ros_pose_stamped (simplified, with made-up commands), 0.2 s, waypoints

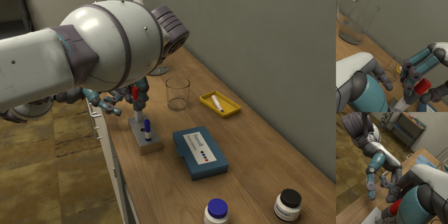R 758 141 117, 0 0 -100, -54 84 0, 31, tips 21 32 153, 34 84 154, 9 84 154. L 713 169 79, 78 -50 -38, -54 -84 0, 27, tips 22 -25 153, 22 -91 154, 9 -54 93. Base. Camera 797 -548 556, 6 81 -58, 100 -9 -2
right_pose: {position: {x: 0.7581, y: 0.1410, z: 0.1172}, orientation: {x: -0.280, y: 0.960, z: 0.002, w: 0.001}}
right_gripper: {position: 0.0314}
right_thumb: {thumb_x: 0.0213, thumb_y: 0.0322, thumb_z: 0.1533}
right_index: {index_x: 0.0343, index_y: 0.0835, index_z: 0.1544}
right_middle: {middle_x: 0.0091, middle_y: 0.0844, middle_z: 0.1544}
left_pose: {position: {x: 0.7125, y: 0.1694, z: 0.0789}, orientation: {x: 0.798, y: -0.231, z: 0.535, w: 0.157}}
left_gripper: {position: 0.0271}
left_thumb: {thumb_x: 0.0216, thumb_y: -0.0252, thumb_z: 0.1533}
left_index: {index_x: 0.0218, index_y: -0.0914, index_z: 0.1545}
left_middle: {middle_x: 0.0088, middle_y: -0.0541, middle_z: 0.0929}
base: {forward: 0.0000, left: 0.0000, turn_left: 0.000}

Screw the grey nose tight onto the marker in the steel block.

right_pose: {position: {x: 0.7582, y: 0.1430, z: 0.1172}, orientation: {x: -0.523, y: 0.852, z: 0.000, w: 0.000}}
right_gripper: {position: 0.0328}
right_thumb: {thumb_x: 0.0213, thumb_y: 0.0314, thumb_z: 0.1533}
right_index: {index_x: 0.0333, index_y: 0.0836, index_z: 0.1544}
right_middle: {middle_x: 0.0091, middle_y: 0.0836, middle_z: 0.1543}
left_pose: {position: {x: 0.7122, y: 0.1709, z: 0.0792}, orientation: {x: 0.798, y: -0.231, z: 0.534, w: 0.158}}
left_gripper: {position: 0.0273}
left_thumb: {thumb_x: 0.0223, thumb_y: -0.0255, thumb_z: 0.1533}
left_index: {index_x: 0.0221, index_y: -0.0914, index_z: 0.1543}
left_middle: {middle_x: 0.0088, middle_y: -0.0542, middle_z: 0.0928}
base: {forward: 0.0008, left: 0.0003, turn_left: 0.000}
